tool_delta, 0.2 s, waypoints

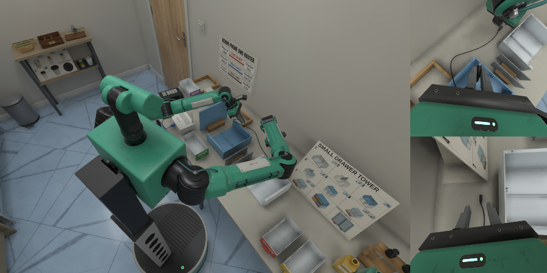R 423 1080 750, 38 81 -44, -75 -1 -67, 38. L 210 977 922, 54 82 -21, -37 1 -93, 10. Base. Camera 1190, -1 77 63, 100 2 0

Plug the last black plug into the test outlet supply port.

R487492527496499507500 L500500500500500500490 B500500500
